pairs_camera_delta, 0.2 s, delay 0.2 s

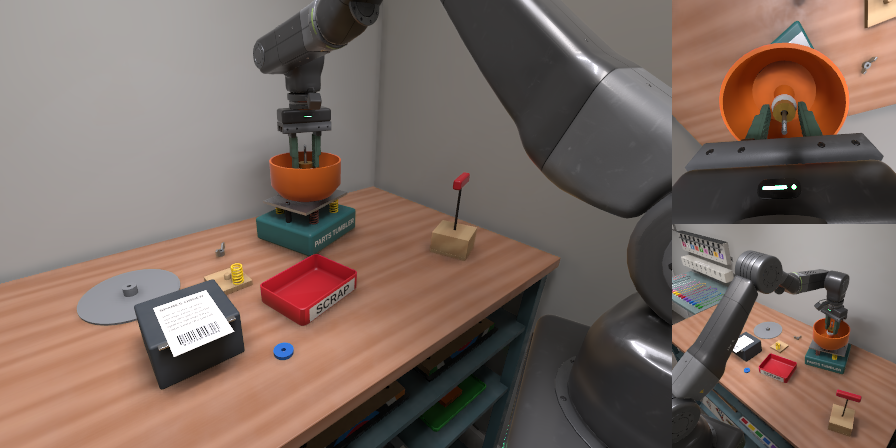R -70 -141 828, 0 91 42, -91 17 -37, 39. Base. Camera 402, 0 -91 -42

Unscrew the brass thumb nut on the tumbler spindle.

position x=+0 y=+0 z=+0 rotation rx=+0.1 ry=+31.4 rz=+14.6 | base forward=+0 left=+0 turn_left=+0.0
